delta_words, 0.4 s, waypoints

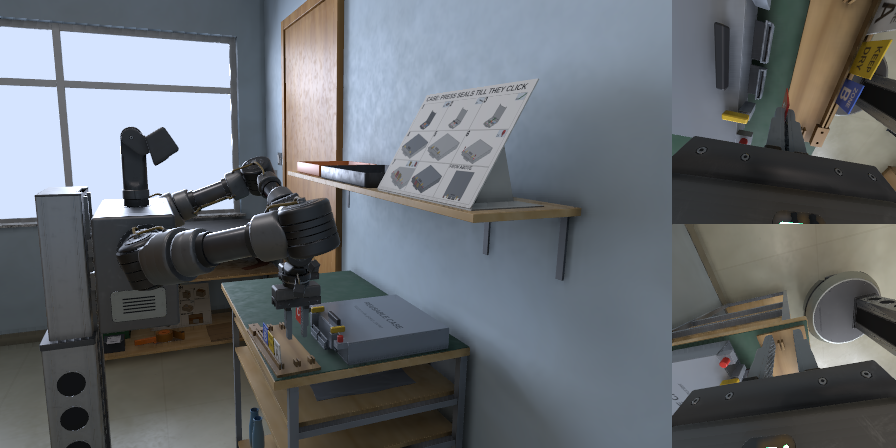R -93 467 1129, 0 100 0, -92 0 -38, 27. L -106 481 1387, 0 100 0, -93 0 -38, 2. Base. Camera 1381, 0 17 99, 100 -1 0

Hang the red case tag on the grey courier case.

R right 0 tipaway 1 L right 40 down 8 away 6 cw 1 open 2 B500500500
